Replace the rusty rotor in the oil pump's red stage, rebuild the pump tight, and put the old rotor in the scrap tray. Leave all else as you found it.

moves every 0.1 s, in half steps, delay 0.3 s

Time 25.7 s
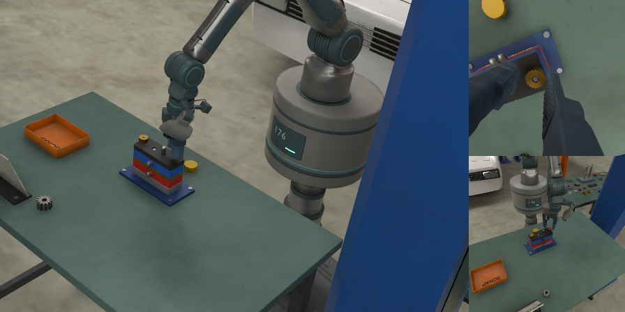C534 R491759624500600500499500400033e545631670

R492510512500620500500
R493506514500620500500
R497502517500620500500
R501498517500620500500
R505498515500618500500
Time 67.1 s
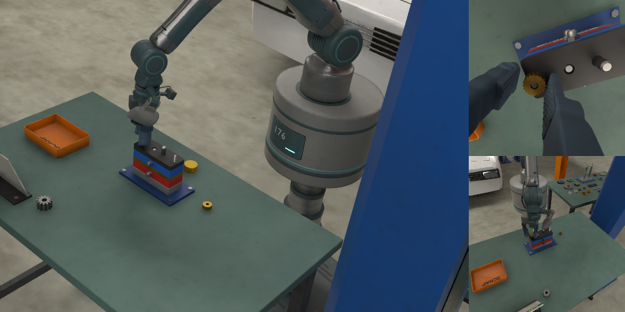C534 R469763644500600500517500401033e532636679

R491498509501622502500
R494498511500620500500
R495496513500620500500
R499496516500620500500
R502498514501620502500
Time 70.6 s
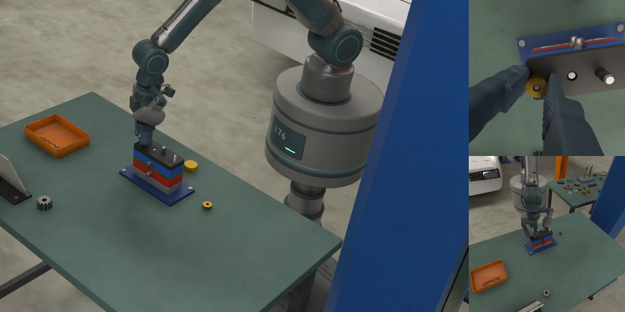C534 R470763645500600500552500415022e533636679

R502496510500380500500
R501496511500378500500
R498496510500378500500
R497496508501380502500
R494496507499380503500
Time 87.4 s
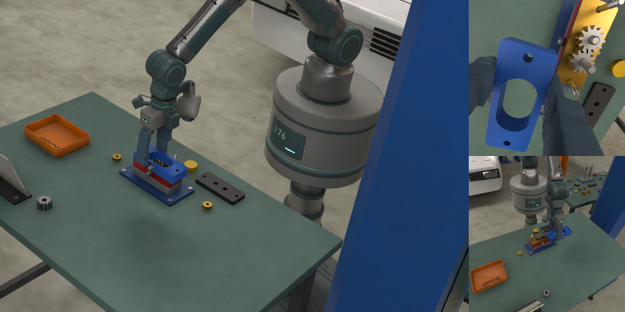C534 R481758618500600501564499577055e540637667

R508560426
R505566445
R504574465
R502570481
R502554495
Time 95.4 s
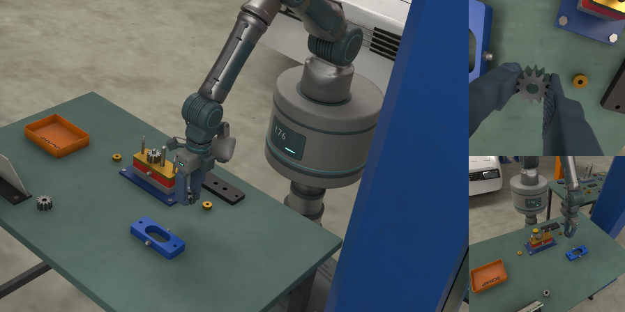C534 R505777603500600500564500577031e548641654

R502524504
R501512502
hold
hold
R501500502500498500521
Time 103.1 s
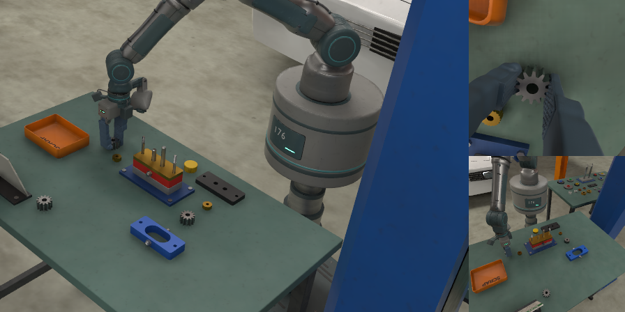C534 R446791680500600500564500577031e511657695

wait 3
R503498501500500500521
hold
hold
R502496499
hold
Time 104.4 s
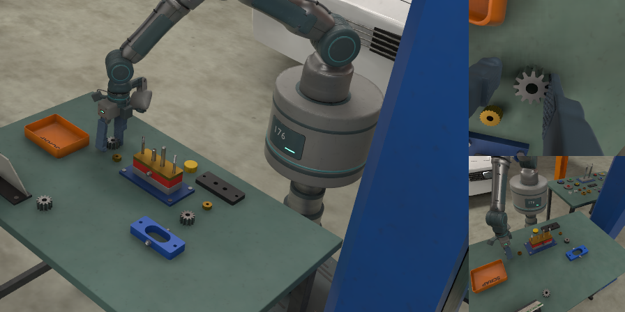C534 R446789680500600500563500577052e512655696

R537438465502500499500
R555448446503500497500
R569456435505500496500
R576464430505500496500
R577468427505500496500
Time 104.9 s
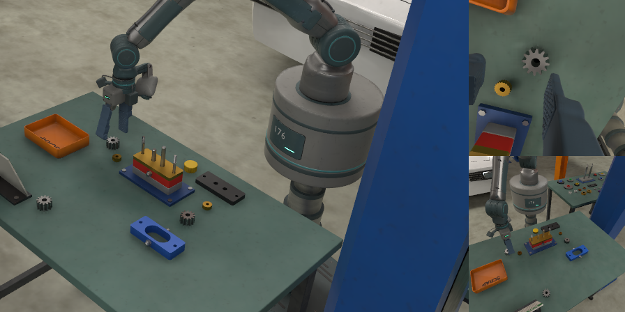C534 R451776677500600500563500577068e518646695

R577474427505500496500
R577478427505500496500
R572484432504500494500
R567492439504500494500
R551510453
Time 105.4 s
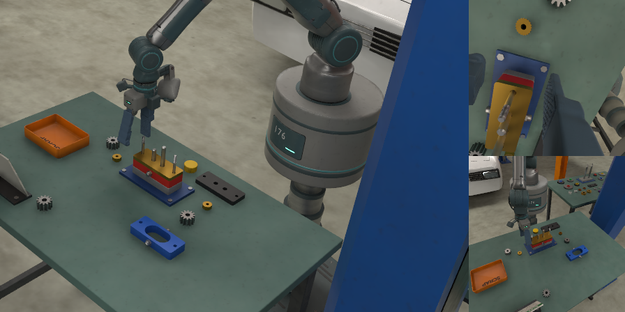C534 R471767657503600505563494577068e532635682

R536526468501500497500
R519540485
R506546495
R499534498
R500518500
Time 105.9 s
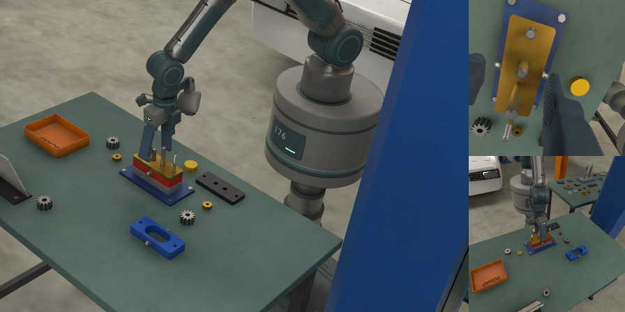C534 R484768644506599508563490577068e536635675

hold
R503500501
hold
hold
R500496500500500500460
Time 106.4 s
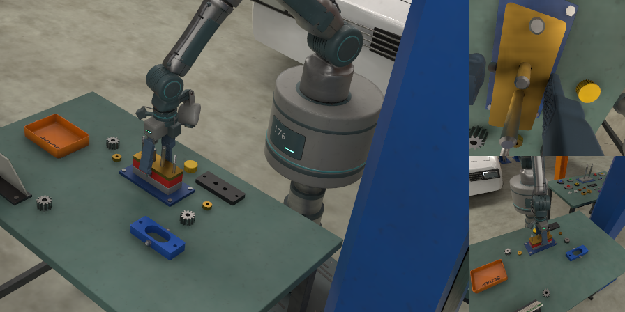C534 R484776644507599508563490577068e533640673

R502496499500500500460
R503498501500500500460
R503498501500500500460
R503498501500500500490
R503498501500500500490
R503496501500500500490
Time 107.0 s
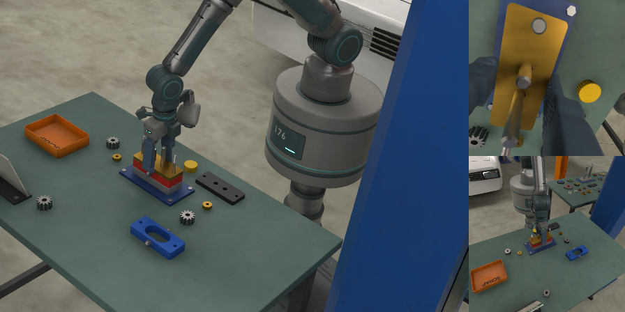C534 R484776643507599508563490577055e533640673

R501484502
R500466500
R500442500
R501422497499500503500
R502416499
R502418499
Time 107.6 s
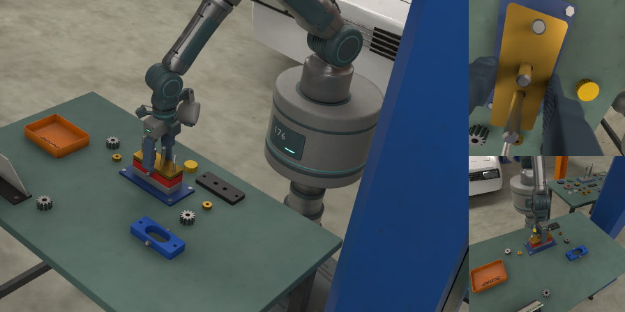C534 R484774643508599508563489577055e533639673

R502424499
R506428495
R524446480
R543466465
R562490452
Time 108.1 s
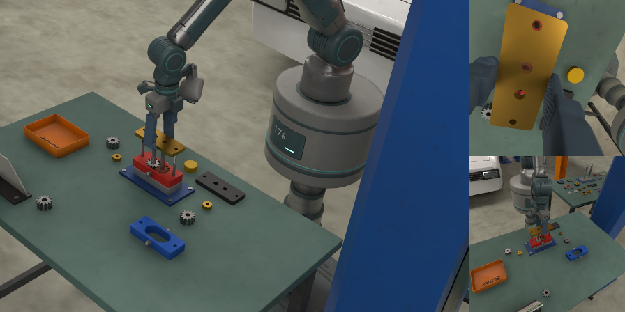C534 R484755643507599508563489577055e541629678

R571506443
R579518437
R582524434
R583530436
R581532437
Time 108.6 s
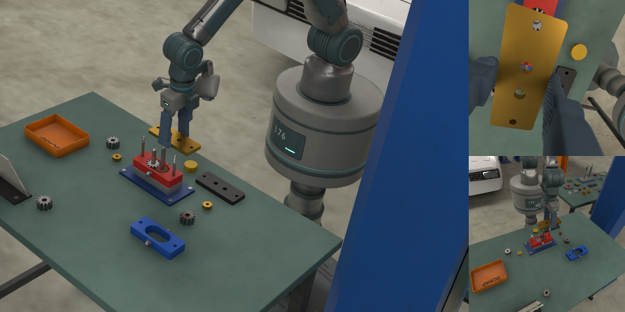C534 R496749633506599509563489577055e549625675

R582536438
R579540437
R577544438
R574548442
R566552448
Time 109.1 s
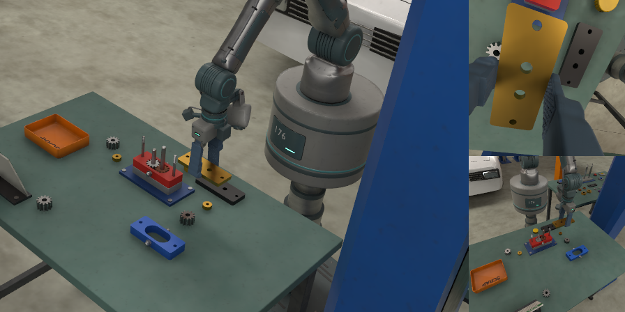C534 R520760614506599509563489577055e558629661

R556556454
R543564465
R533570476
R517564488
R505552498
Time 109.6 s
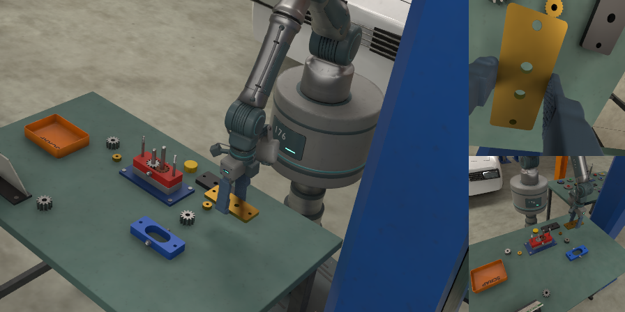C534 R537775600506599509563489577055e563639647

R499532503
R497514503
R498502501
R499500503
R501500502
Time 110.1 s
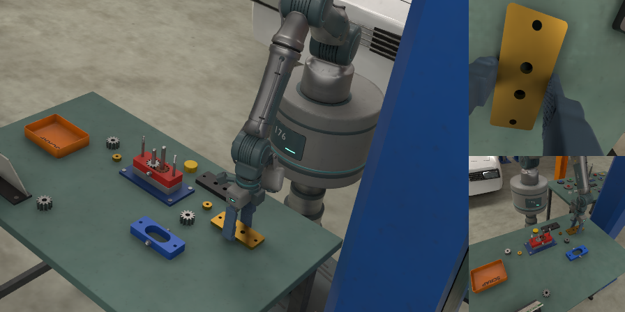C534 R541790597507599509563489577055e561648640

hold
hold
R501494502500500500500
hold
hold
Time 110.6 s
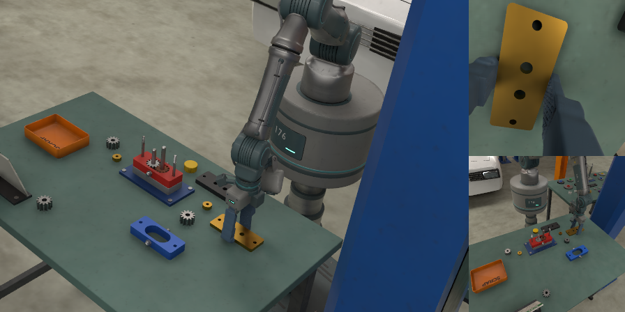C534 R540791597506600508563490577055e561648640

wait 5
R501496502500500500512
hold
hold
hold
R500498504
hold
R500496504
R502486504
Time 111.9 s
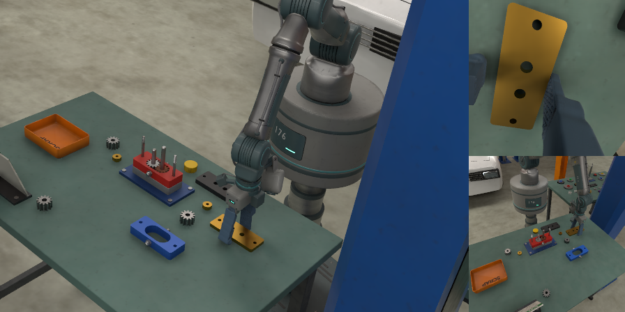C534 R541791597506600508564490577067e561648640

R503472507
R498452510
R487438515
R462438533498500501500
R436446553
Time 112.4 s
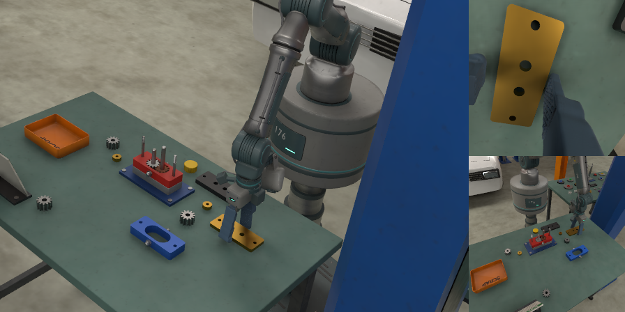C534 R541787597506599508563490577067e562644643

R421458567496500502500
R416466571497500503500
R417472573497500503500
R416474571
R414478572499500503500
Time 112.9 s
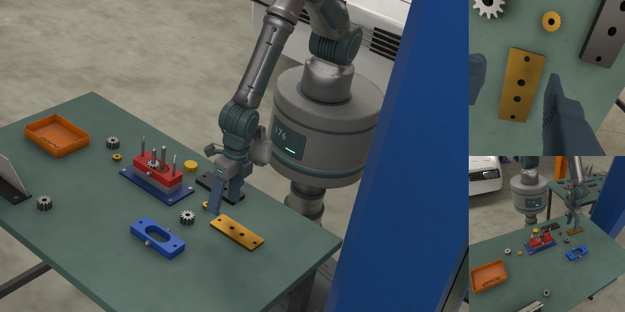C534 R529774607506600506564492577067e558635653

R412480573498500505500
R412482573498500505500
R414482572497500503500
R416488571497500503500
R421494567498500505500
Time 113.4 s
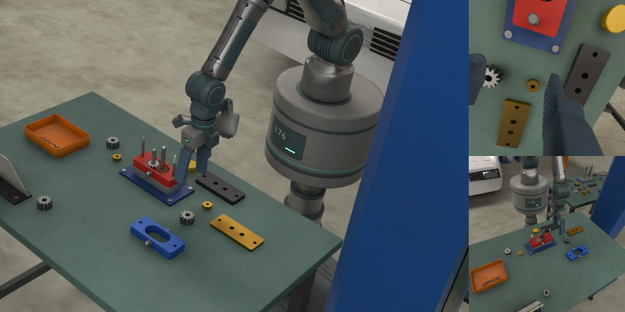C534 R504768628503600503564496577067e546630669

R430502558
R441512549499500503500
R462532533499500503500
R483550516
R497558503
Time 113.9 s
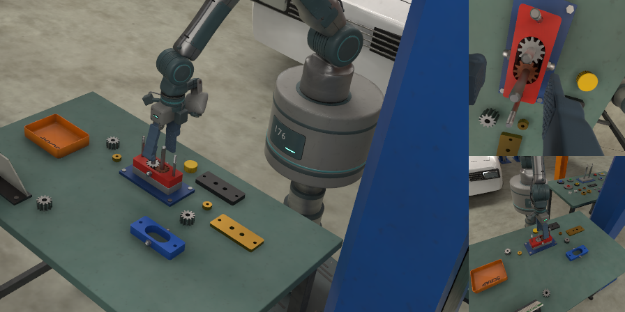C534 R483767645501600500564499577067e536633679

R502554499
R502534499
R501514497
R501502497
hold
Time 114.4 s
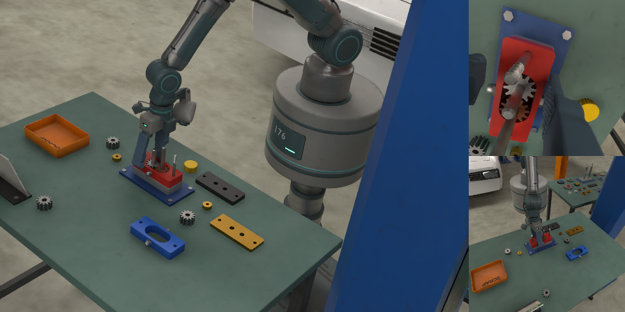C534 R479780648500600500564500577067e530641677

hold
R500498500500500500460
R501498502500500500460
R503498501500500500460
hold
hold
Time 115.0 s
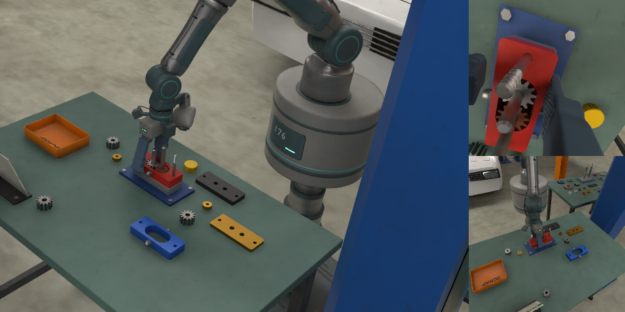C534 R478782648500600500564500577067e529641676

hold
R500496500500500500460
R503496501500500500490
R503494501498500501490
R503482501498500501490
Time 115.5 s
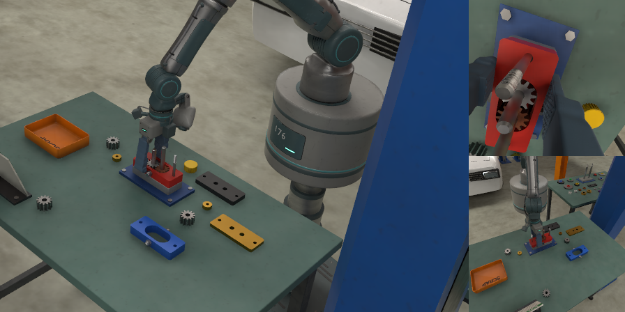C534 R478782648500600500564500577055e529641676

R500464500500500500500
R502440499
R502422499
R502412499
R503414501
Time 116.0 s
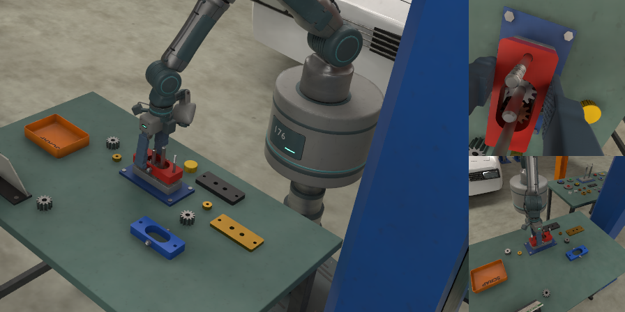C534 R478775648500600500564500577055e532637678

R502418499
R498422496
R489438485
R478462471
R461498449
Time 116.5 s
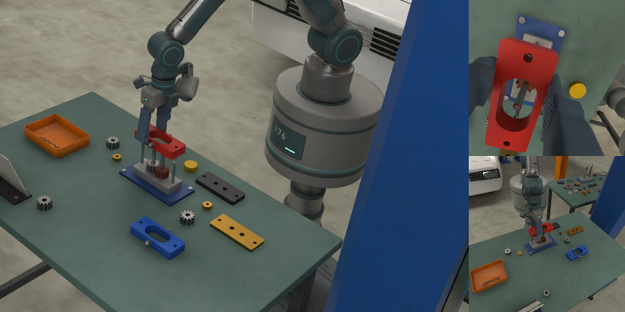C534 R478756648500600500564500577055e539628682

R448526434
R443544427
R443552429
R449560436
R454568444
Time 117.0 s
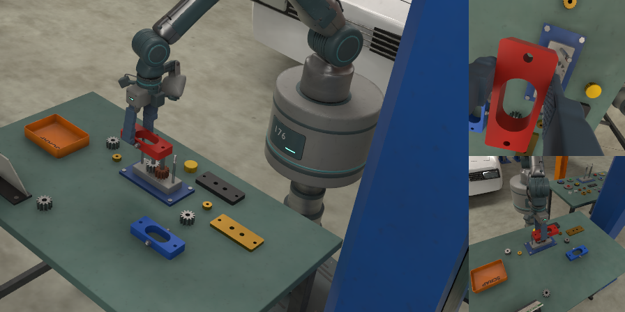C534 R467755634501600501564499577055e534637675

R466574454
R475576465
R485576481
R491574491
R498562496
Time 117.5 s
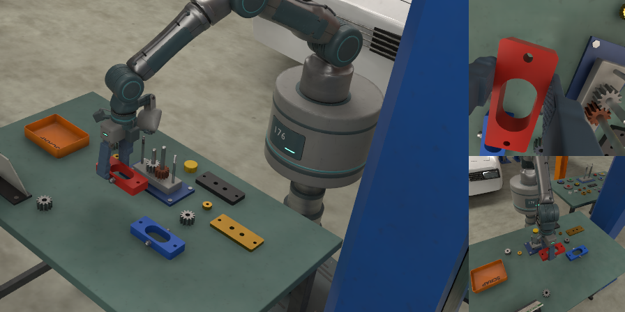C534 R456772621501600501564499577055e525655666

R502544499
R503522501
R501510502
R501502502
hold
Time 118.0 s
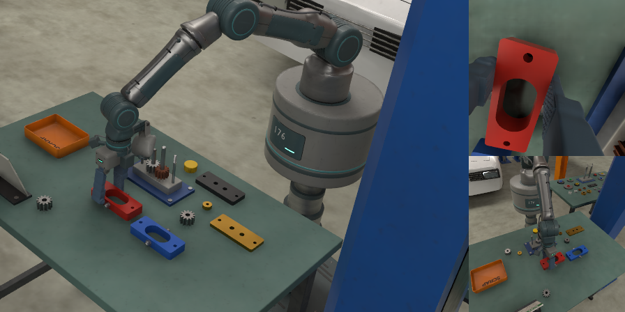C534 R455789618500600500564500577055e520669662

hold
R503498501
R503500501
hold
hold
R503496501
hold
hold
hold
R501498502500500500512
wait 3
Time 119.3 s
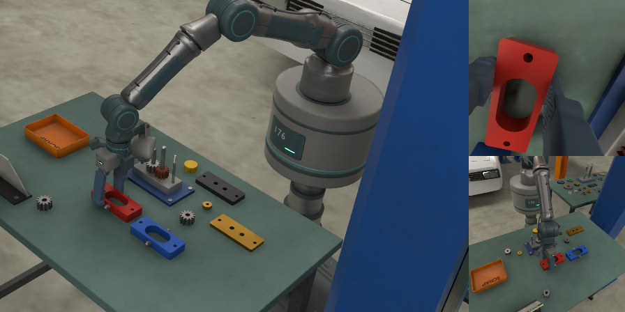C534 R454790618500600500564500577055e520671662

R503492501
R505482502
R506460504
R506428504
R507400506498500501484
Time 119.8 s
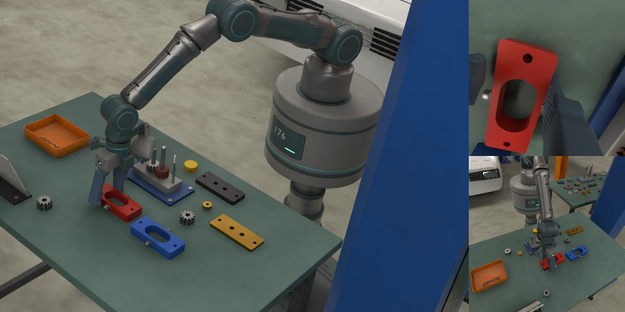C534 R454790619500600500564500577067e520670662

R515390509
R525390517
R543398527
R559410537
R574430547
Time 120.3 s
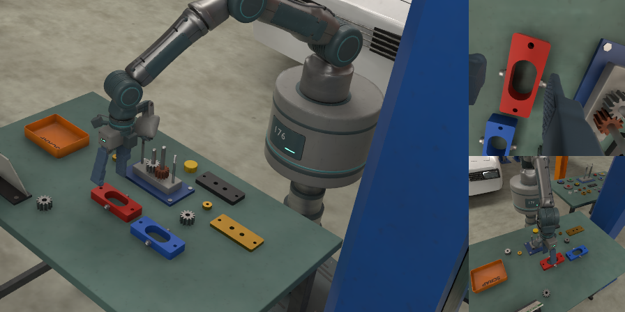C534 R456771620499600499564501577065e524656666

R585456556
R590486558
R581516551
R559544537
R538562525
